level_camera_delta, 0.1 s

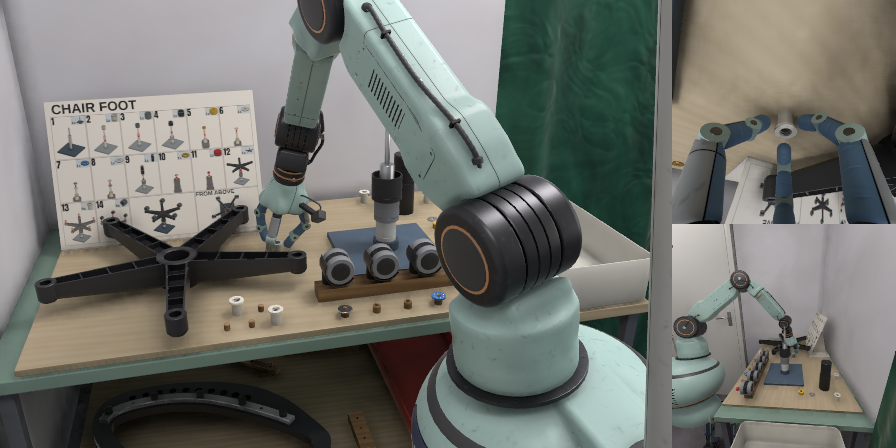R -130 541 1152, -23 96 17, -92 -16 -35, 36, tips 0 -26 146, 23 13 146, -22 13 147. Base. Camera 581, -1 40 92, 100 2 0

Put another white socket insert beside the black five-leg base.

R502494498500500500501t500500500i501500500m500500500 B500500500
